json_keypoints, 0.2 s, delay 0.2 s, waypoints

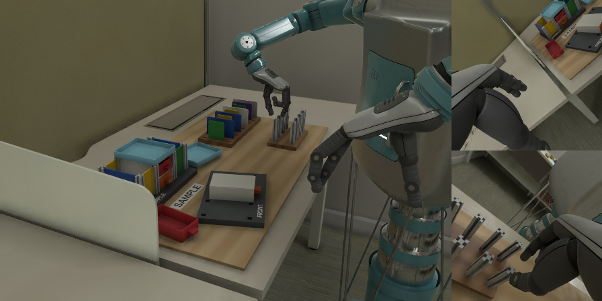R 265 -396 870, -5 6 -100, -78 62 8, 12, tips 15 28 124, 16 66 126, 6 43 75. L 329 362 1022, 0 0 -100, -87 50 0, 96, tips 15 12 123, 21 -106 124, 4 -106 125. Base. Camera 561 808 1278, -11 -91 -40, -99 11 2
{"right": {"points": [271.2, -402.2, 990.0, 277.0, -405.6, 869.2, 252.3, -385.7, 871.6], "thumb": [15.1, 27.9, 124.5], "index": [15.7, 66.1, 125.8], "middle": [6.1, 43.4, 74.5]}, "left": {"points": [329.2, 361.7, 1141.6, 278.4, 390.8, 1021.8, 378.8, 332.7, 1021.3], "thumb": [15.2, 12.0, 123.1], "index": [21.2, -105.7, 124.2], "middle": [4.1, -106.2, 125.3]}, "base": [0.0, 0.0, 0.000]}

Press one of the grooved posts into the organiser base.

{"right": {"points": [271.7, -403.0, 971.1, 277.6, -406.7, 850.3, 252.6, -386.7, 852.7], "thumb": [15.2, 27.8, 124.1], "index": [15.6, 66.0, 125.8], "middle": [5.8, 43.1, 74.3]}, "left": {"points": [328.6, 362.2, 1141.5, 278.2, 390.4, 1021.4, 379.1, 333.2, 1021.6]}, "base": [-0.4, -0.5, 0.000]}
